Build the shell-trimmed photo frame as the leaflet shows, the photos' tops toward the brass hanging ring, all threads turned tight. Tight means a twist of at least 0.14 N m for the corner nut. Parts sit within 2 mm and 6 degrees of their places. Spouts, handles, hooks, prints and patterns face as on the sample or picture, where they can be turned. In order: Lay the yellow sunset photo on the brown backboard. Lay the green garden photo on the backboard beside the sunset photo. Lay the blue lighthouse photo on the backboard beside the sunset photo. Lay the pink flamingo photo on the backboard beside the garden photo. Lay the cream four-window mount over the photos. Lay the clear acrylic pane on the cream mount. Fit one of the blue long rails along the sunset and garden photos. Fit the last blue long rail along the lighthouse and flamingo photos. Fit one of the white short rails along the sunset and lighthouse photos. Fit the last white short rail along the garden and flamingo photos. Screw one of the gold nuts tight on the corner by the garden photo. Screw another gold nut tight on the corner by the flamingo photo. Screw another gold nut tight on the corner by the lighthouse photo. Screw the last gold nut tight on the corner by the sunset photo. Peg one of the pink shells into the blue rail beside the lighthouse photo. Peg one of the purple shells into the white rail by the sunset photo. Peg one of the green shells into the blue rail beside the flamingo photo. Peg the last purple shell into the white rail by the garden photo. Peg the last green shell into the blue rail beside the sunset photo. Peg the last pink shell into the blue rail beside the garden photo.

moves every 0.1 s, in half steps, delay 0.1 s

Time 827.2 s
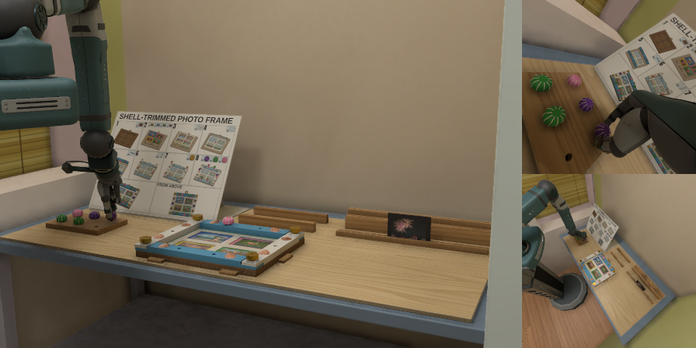C511 R398598649502600500506500600012t515526624i516564625m506543566e398457607

R584478431500522500500t502518495m500501498
R598486418500528500500
R605488414500530500500
R606488412501532499500
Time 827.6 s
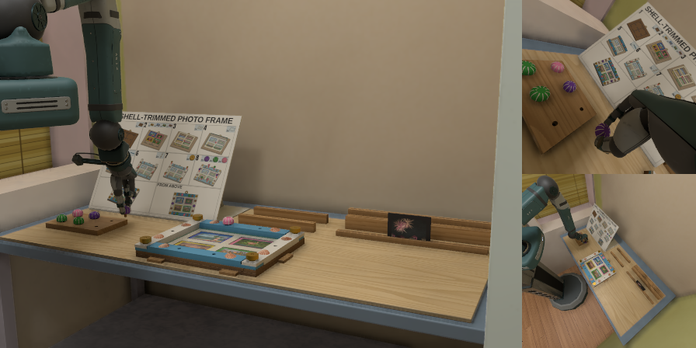C511 R415593635502600500522499597013t515526624i516564625m506544563e412453603

R606488412500532497500
R606488412499534499500
R598492421499532499500
R582498433500528497500
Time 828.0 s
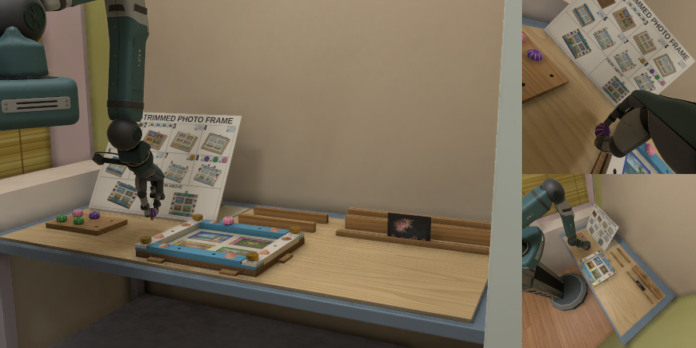C511 R435591618502600500544499590013t515526624i516564625m506544563e429451595

R558506453500518497500
R531518474499510499500
R512520489
hold
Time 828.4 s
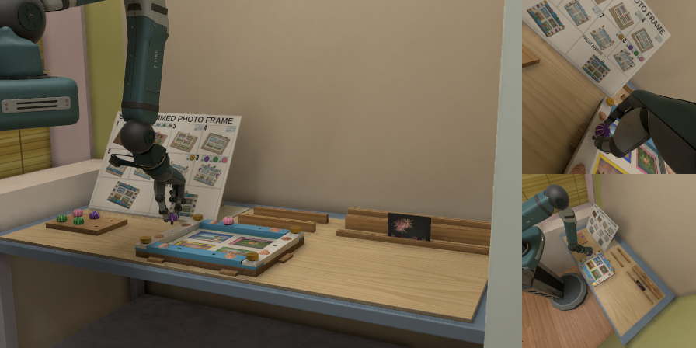C511 R445593610503600500554499584013t515526624i516564625m506544563e437453592

hold
hold
R500500500
hold
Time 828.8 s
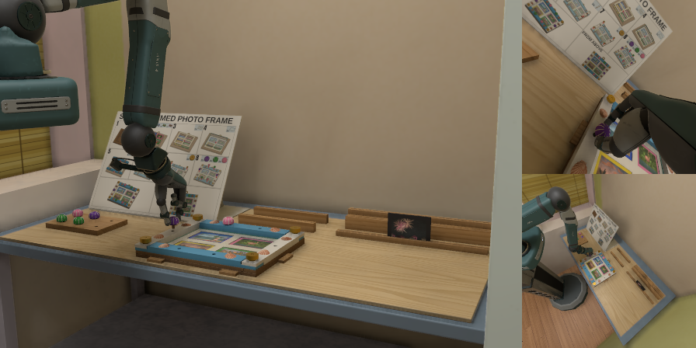C511 R445594610503600500554499584013t515526624i516564625m506544563e437454592

hold
R500500503
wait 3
R499502499
R497504497
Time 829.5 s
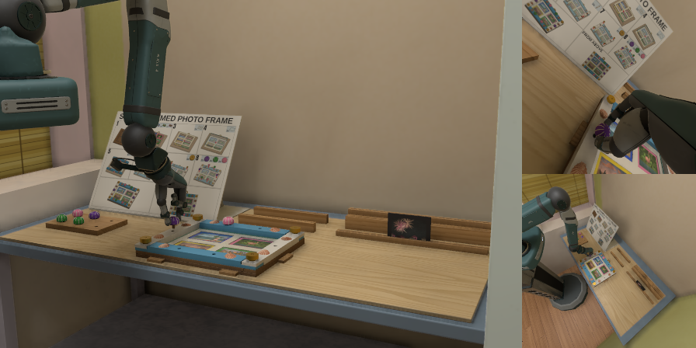C511 R445594610503600500554499584013t515526624i516564625m506544563e437454592

R499508499
R500508500
R500508500
R500506500
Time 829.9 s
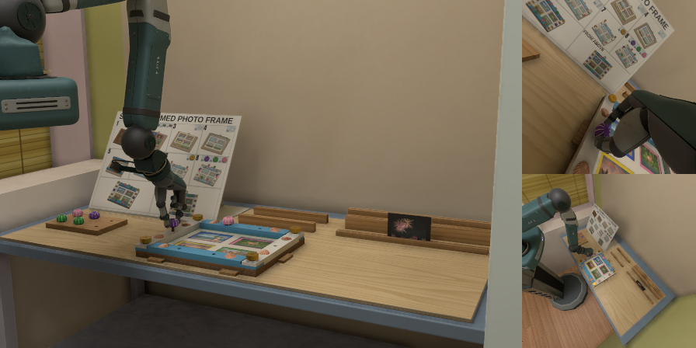C511 R445595610503600499554499584013t515526624i516564625m506544563e437455592

R500506500
R500506500500500500500
hold
Rt503518495m500501499
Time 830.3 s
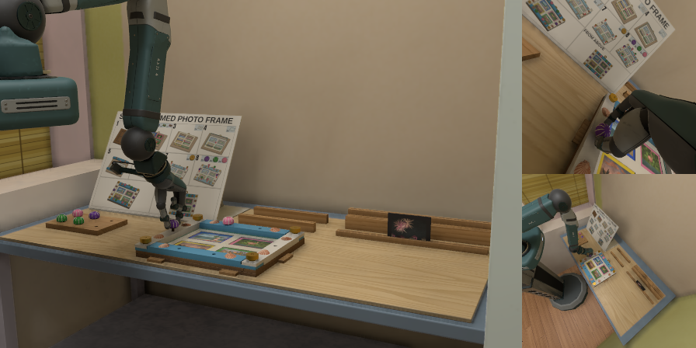C511 R445596610503600500554499584013t515526624i516564625m506544563e437456592

hold
hold
R500502500t501509498i501491498
R500500500t499500500i500499500m500499501
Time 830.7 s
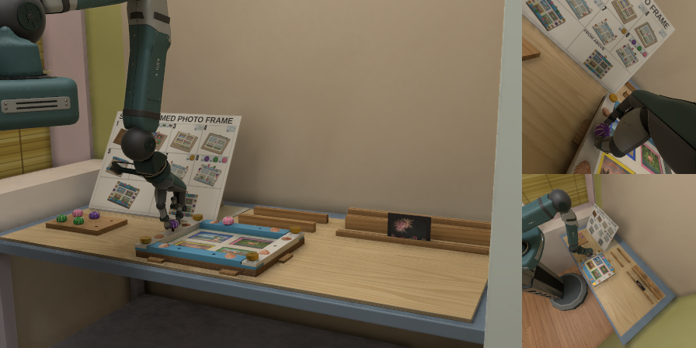C511 R445596610503600500554499584013t516526624i516564625m506545562e437456592

R500498500t500498500i500502500
Rt500498500i500502500
R500500500
Rt500499500
Rt500505500i500494500m500499511
R500498500
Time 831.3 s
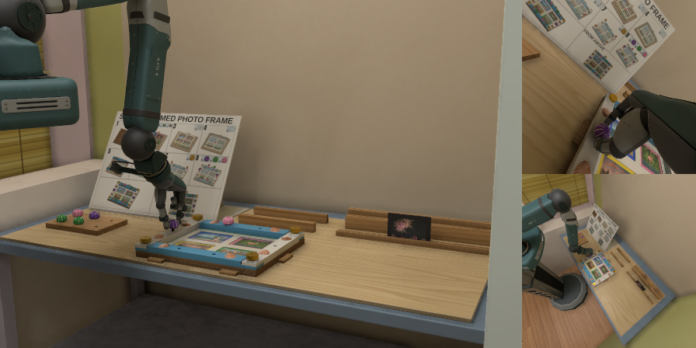C511 R445596610503600500554499584017t516524624i516566626m506544564e437456592

R500494500t499500500i500498499
Rt501514496i502485494m500501501
Rt502529490i505471487m500500497
Rt504540482i507463480
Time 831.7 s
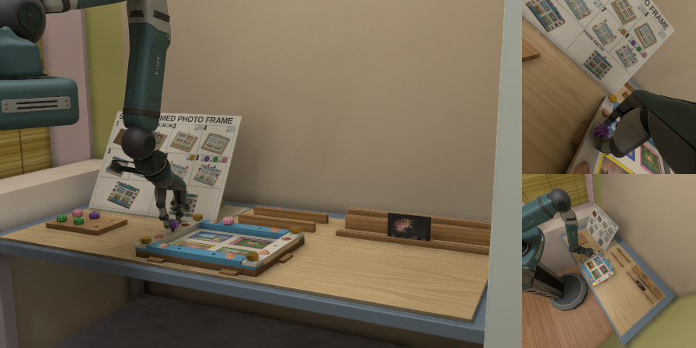C511 R445595610503600500554499584014t515525624i515563625m506543574e437455592

Ri507465481m500500497
R500504503t505540482i507465481m500500497
R500510503m500500497
R501514501m500500497
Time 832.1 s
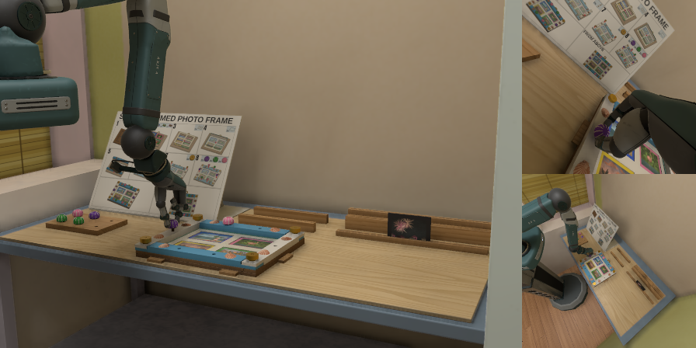C511 R445595610503600500554499584011t515526624i516561625m507544569e437456592

R501516501
R501518501m500500497
R501520501
Rm500500497
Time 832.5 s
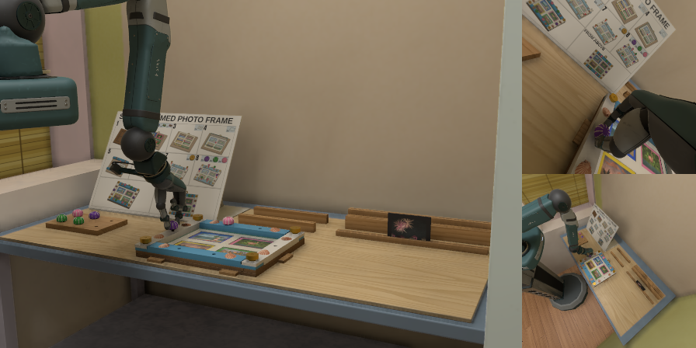C511 R445596610503600500554499584011t515526624i516561624m507544566e437457593

hold
hold
R500518503m500501499
R502520504
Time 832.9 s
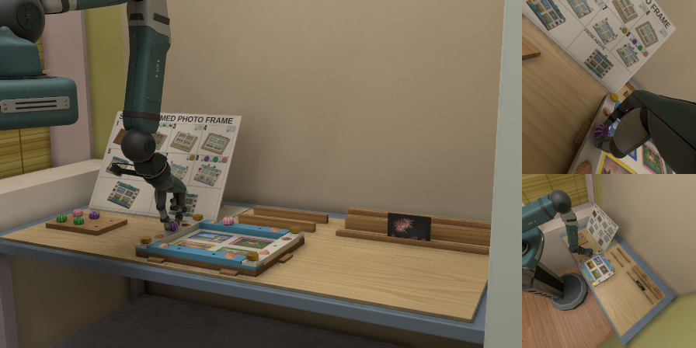C511 R445597610503600500554499584012t515525624i516561624m507544563e437457593

R503522506
R503524506
R502524504
R503524503
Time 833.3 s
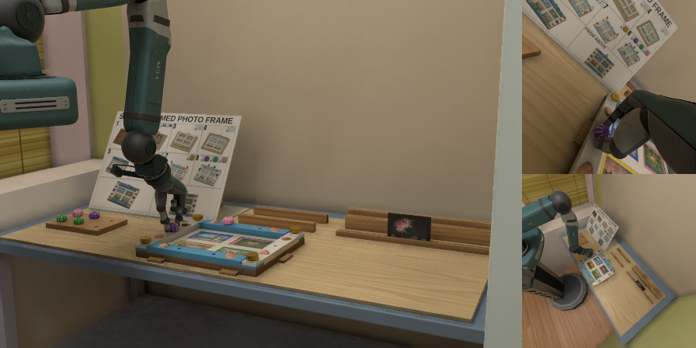C511 R445598610503600500554499584013t514524624i516560624m507545563e437458593

R503524503
hold
hold
R500514500
R500508500
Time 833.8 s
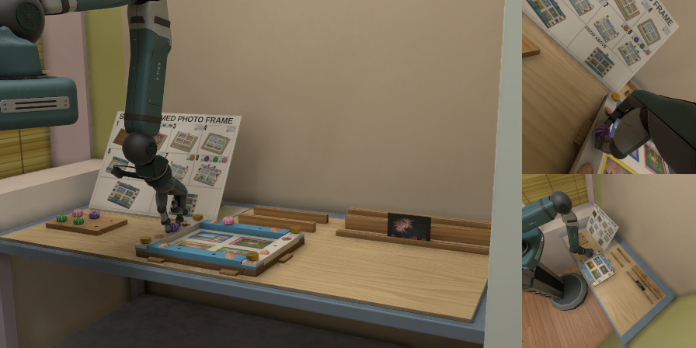C511 R445598610502600499554499584013t514524624i516560624m507545563e437458593

R500502500
R500498500
hold
hold
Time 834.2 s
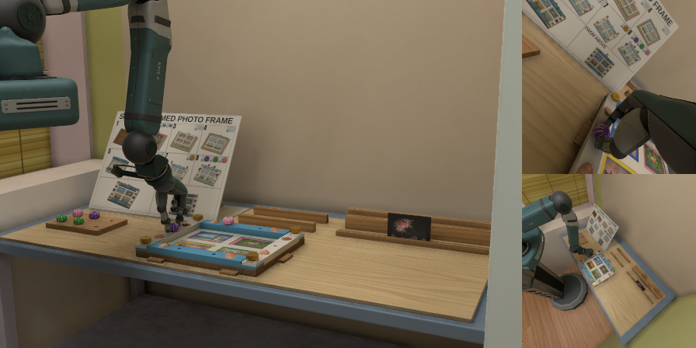C511 R445598610503600500554499584013t514525624i516561624m507545563e437458593

R500498500
R500496500
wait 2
R500498500t502522494i503481493
R500500500t500499500i500499500
Rt500498500i500502500
R500498500t500496500i500504500
R500482500t501494500i500510500m500500502
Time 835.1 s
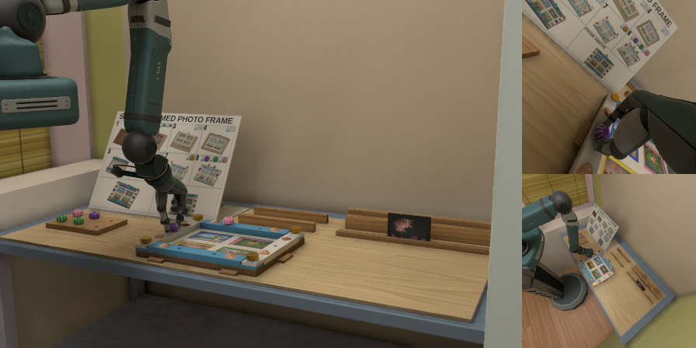C511 R445598611503600500554499584018t513521624i515564625m507545563e437458593

R500460500i500510501m500499507
R497442500t501499500m500498508
R488436505500496500500m500499507
R447458525500484500500t501502500m499500505
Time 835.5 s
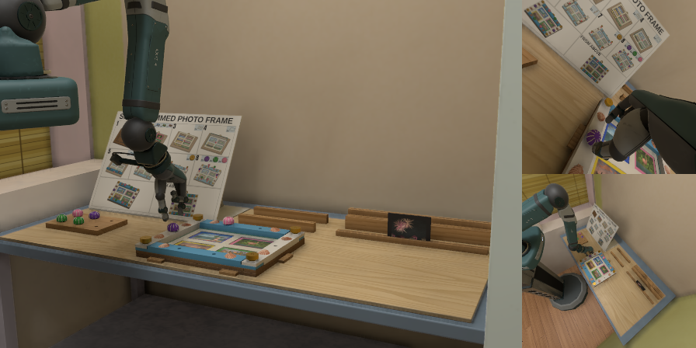C511 R445589611503600500554499584025t514518624i515573626m507543570e436451591

R406488547500470500500
R378506560499462501500
R369510565499460501500
R366512562499460501500
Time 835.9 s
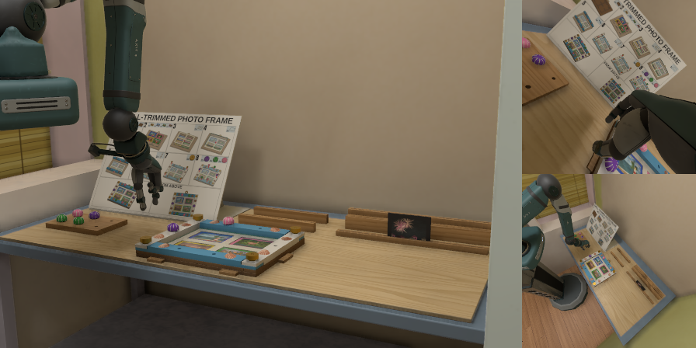C511 R423586622503600500532499595024t515519624i516574626m506543574e418446598

R365512564500460500500
R362512567501462501500
R360512565500464503500
R365512564499466501500
